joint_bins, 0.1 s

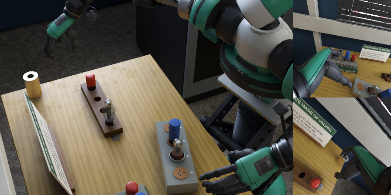R joints 56 77 -25 100 71 -80 21, 528 -440 204, 0 0 -100, 99 -11 0, 62, tips 15 8 125, 24 85 126, 7 86 126, -10 40 66, -21 39 59. L joints 25 41 22 128 72 -87 50, 466 255 260, 20 -71 -68, -98 -18 -10, 96, tips 15 12 123, 21 -106 124, 4 -106 125, -13 -107 122, -28 -104 102. Torso joints 231. Base. Camera 974 650 1080, -43 -58 -69, -81 59 0

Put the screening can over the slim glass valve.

130 122 126 117 124 131 120 163 128 128 128 128 128 128 128 128 128 128 128 128 128 128 128 128 128 128 128 128 128 128 255 128 128 128 128 128 128 128 128 128 128 128 128 128 128 128 128 128 128 128
